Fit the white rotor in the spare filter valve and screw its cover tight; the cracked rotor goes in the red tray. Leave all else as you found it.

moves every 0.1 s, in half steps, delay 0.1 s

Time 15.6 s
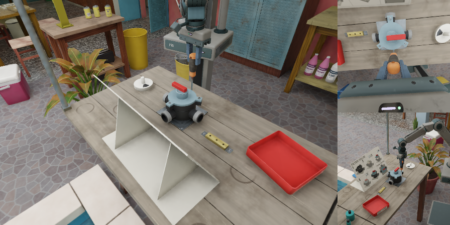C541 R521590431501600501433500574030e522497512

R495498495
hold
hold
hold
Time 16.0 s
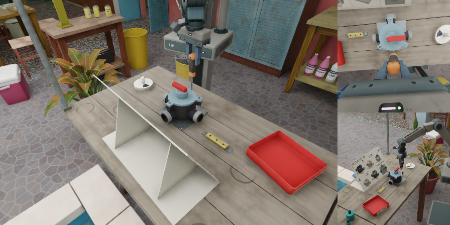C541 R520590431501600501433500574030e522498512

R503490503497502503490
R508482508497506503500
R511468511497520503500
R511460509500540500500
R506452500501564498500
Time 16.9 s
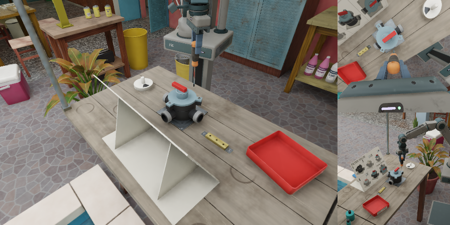C541 R523577430500600500487500599030e527495515

R510492437500596500500
R510494445500582500500
R507496459498564501500
R504496476498538501500
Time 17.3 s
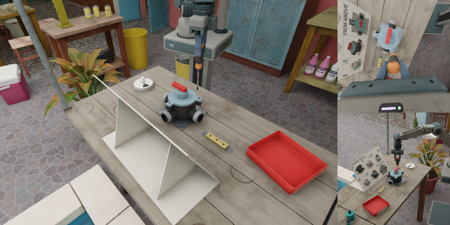C541 R525575418500600500550500586030e532503505

R499498490500516500500
R499498498500506500500
R500498500
hold
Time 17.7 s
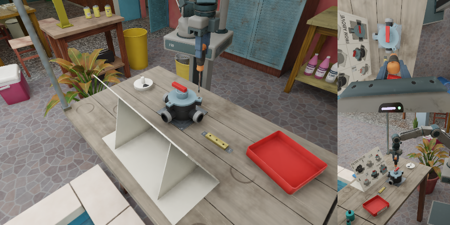C541 R526575415500600500565500576030e533506502

hold
hold
R504514499502526499500
R506526498502548499500
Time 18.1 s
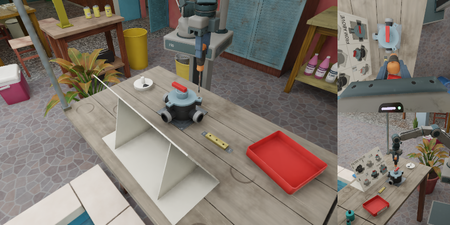C541 R526575415500600500570500572030e533507502

R506530498500548500500
R502520499500532500500
R500516500500502500500
R498518501500478500500
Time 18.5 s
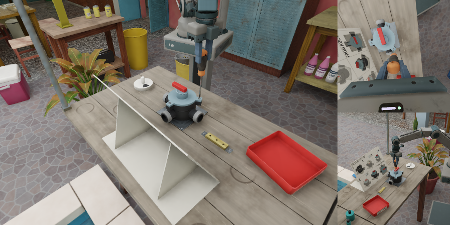C541 R527580414500600500584500555030e535508501

R500512500500478500500
hold
R500510500
hold
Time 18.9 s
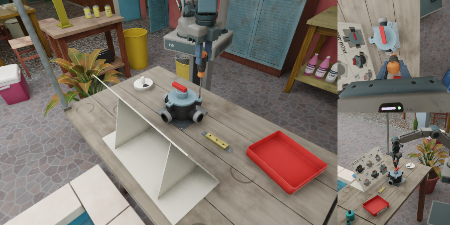C541 R527581414500600500578500562030e534508501

R498510501500494500500
R500510500500472500500
R500510500500442500500
R500510500500410500500
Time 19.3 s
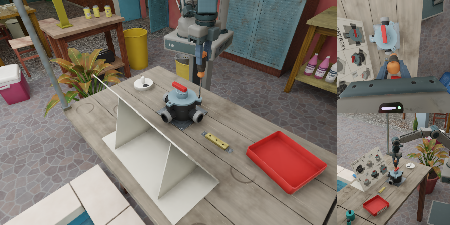C541 R527581414500600500565500576030e534508501

R500510500500386500500
R500510500500374500500
R500510500500372500500
R498510499499372498500
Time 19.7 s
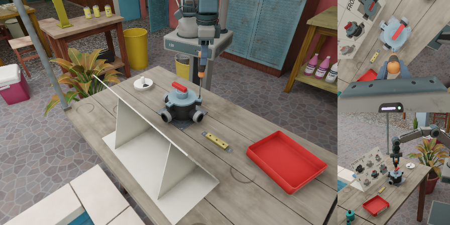C541 R527581415500600500488500599030e529507501

R498510499499370498500
R499508498499370498500
R499508498498370499500
R499508498498372499500
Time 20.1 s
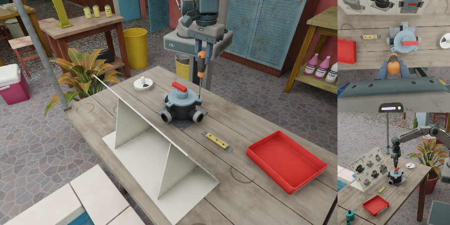C541 R527581415500600501421499562030e525508501

R499508498498372499500e465502501
R501506498499370498500
R499506498499370496500
R499506498499370496500
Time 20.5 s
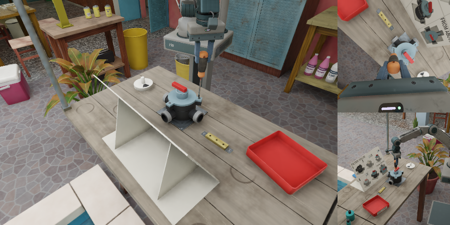C541 R527581415499600501403499477030e519508501

R500504500499372496500
R500500500499372498500
R499500498499372498500
R499498498499372498500
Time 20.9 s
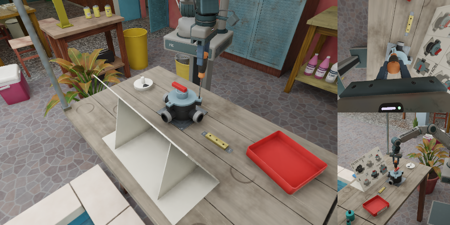C541 R526582415499600500468500405030e512510501

R499498498499374498500
R501498498499374498500
R501498498499376498500
R499498498499394498500
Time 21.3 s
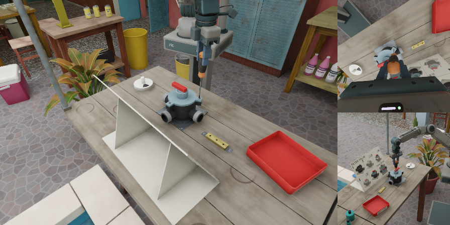C541 R526582415499600501553501415030e508513500

R500496500499422496500
R500482500498474499500
R500468500498526499500
R500462500500576500500
